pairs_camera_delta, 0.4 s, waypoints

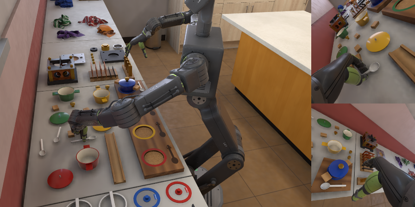R -117 -295 1690, -3 83 56, -99 -11 10, 96, tips 15 -12 123, 21 106 124, 4 106 125, -13 107 122, -28 104 102. L -354 171 1361, -3 84 54, 29 53 -80, 5, tips 16 -37 124, 23 -57 125, 7 -56 126, -10 -40 62, -21 -40 56. Base. Camera 936, 4 -83 -56

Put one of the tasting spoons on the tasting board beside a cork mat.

R: position x=+0 y=+0 z=-1 thumb thumb_x=+0 thumb_y=+0 thumb_z=+0 | L: position x=+44 y=-43 z=+8 rotation rx=-0.4 ry=+9.7 rz=+6.7 grip=-5 thumb thumb_x=+1 thumb_y=-11 thumb_z=-3 index index_x=-1 index_y=+4 index_z=-1 middle middle_x=-1 middle_y=+4 middle_z=-2 ring ring_x=+0 ring_y=+0 ring_z=-4 little little_x=+0 little_y=-1 little_z=-2 | base forward=+0 left=+0 turn_left=+0.0
